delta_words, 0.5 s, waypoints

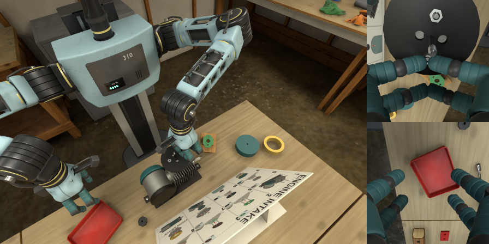R -309 507 151, 1 100 0, 55 0 -84, 54, tips 18 -35 131, 19 35 131, -19 34 131, -19 -35 131. L -33 541 292, 0 100 0, -68 0 73, 0, tips 19 8 109, 19 -9 109, -19 -6 108, -19 6 108. Base. Camera 723, -5 79 61, 100 7 0

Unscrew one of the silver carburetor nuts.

R right 0 open 1t500500500i500500500m500500500r500500500 L left 15 away 6 ccw 51 close 1t500493495i500512492m500509493r500491493 B500500500
